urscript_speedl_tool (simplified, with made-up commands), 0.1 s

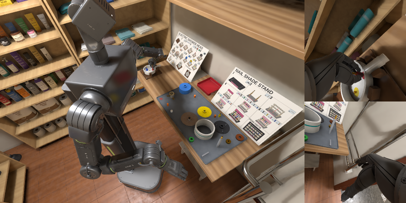R 27 786 222, 0 100 0, 96 0 -27, 81, tips 13 -10 103, 18 89 104, 3 90 105, -11 90 102, -24 88 86. L -93 867 1196, -17 98 -12, 60 0 -80, 7, tips 12 -28 104, 20 -47 105, 5 -49 106, -8 -36 49, -18 -34 44. Base. Camera 925, -8 75 65, 99 11 0

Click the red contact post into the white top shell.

right: speedl(in_tool([0.000, 0.000, 0.000, 0.00, 0.00, 0.00]), a=5)
right: rq_move(0)
right: set_thumb([0.000, 0.000, 0.000])
right: set_index([0.000, 0.000, 0.000])
right: set_middle([0.000, 0.000, 0.000])
right: set_ring([0.000, 0.000, 0.000])
right: set_little([0.000, 0.000, 0.000])
left: speedl(in_tool([0.009, 0.003, 0.026, 0.04, -0.05, -0.01]), a=5)
left: rq_move(255)
left: set_thumb([0.000, 0.000, 0.000])
left: set_index([0.000, 0.000, 0.000])
left: set_middle([0.000, 0.000, 0.000])
left: set_ring([0.000, 0.000, 0.000])
left: set_little([0.000, 0.000, 0.000])
set_base([0.000, 0.000, 0.00])
